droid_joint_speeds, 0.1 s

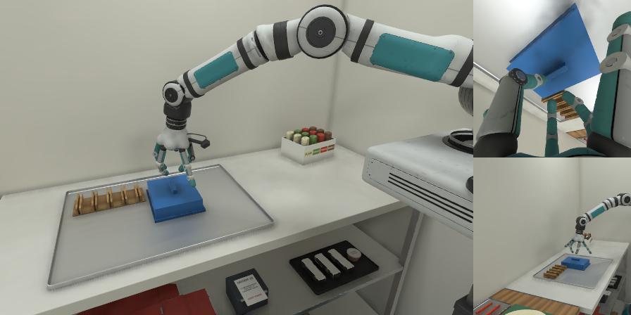R joints -44 66 51 -1 51 -45, 619 529 984, 15 13 -98, 1 99 13, 38, tips 0 -28 145, 113 -37 129, 16 22 146, -16 21 146, -111 -36 131. Torso joints 809. Base. Camera -224 679 1375, 84 -38 -39, -41 -91 0

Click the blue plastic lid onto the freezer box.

[-0.01, 0.08, -0.07, 0.00, -0.02, 0.02, 0.75, 0.000, -0.045, 0.024, 0.023, -0.008, -0.023, 0.027, 0.041, 0.023, -0.029, 0.044, 0.019, -0.016, -0.006, -0.016, 0.000, 0.000, 0.000, 0.00]
